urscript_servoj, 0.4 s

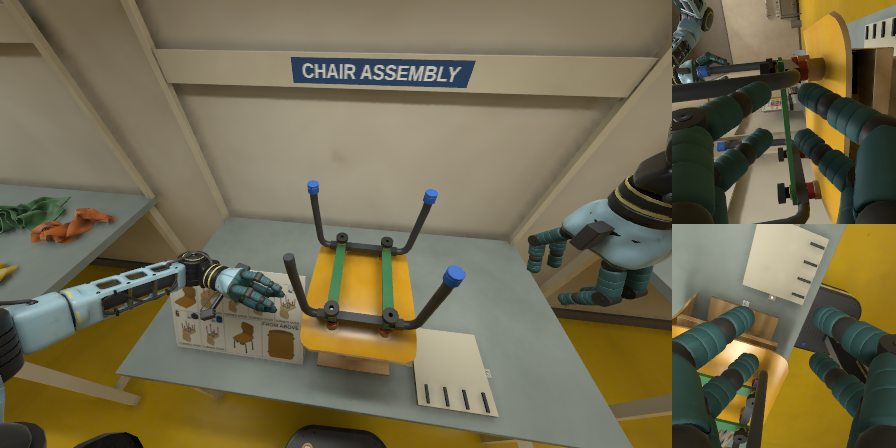R joints 127 80 -99 126 -72 110 31, 347 -314 1212, 2 -6 -100, -95 -30 0, 37, tips 19 -27 131, 19 27 131, -19 26 131, -19 -27 131. L joints 48 66 -80 90 -14 78 55, 367 168 1034, -25 -97 -5, 11 2 -99, 16, tips 18 16 131, 19 -16 131, -19 -16 131, -19 16 131. Torso joints 798. Base. Camera 135 7 1502, 72 6 -70, 8 -100 0
servoj([2.2190, 1.3900, -1.7321, 2.2035, -1.2483, 1.9129, 0.5370]) # right
rq_move(171) # right
set_thumb([0.019, -0.027, 0.131]) # right
set_index([0.019, 0.027, 0.131]) # right
set_middle([-0.019, 0.026, 0.131]) # right
set_ring([-0.019, -0.027, 0.131]) # right
servoj([0.8316, 1.1545, -1.3971, 1.5668, -0.2508, 1.3612, 0.9652]) # left
rq_move(218) # left
set_thumb([0.018, 0.016, 0.131]) # left
set_index([0.019, -0.016, 0.131]) # left
set_middle([-0.019, -0.016, 0.131]) # left
set_ring([-0.019, 0.016, 0.131]) # left
set_torso([0.798])
set_base([0.000, 0.000, 0.0000])

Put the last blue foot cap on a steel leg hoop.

servoj([2.2181, 1.3901, -1.7331, 2.2047, -1.2531, 1.9129, 0.5364]) # right
rq_move(170) # right
servoj([0.5479, 1.3078, -1.5134, 1.7147, -0.2018, 1.2286, 0.7643]) # left
rq_move(219) # left
set_base([0.000, 0.000, -0.0002])
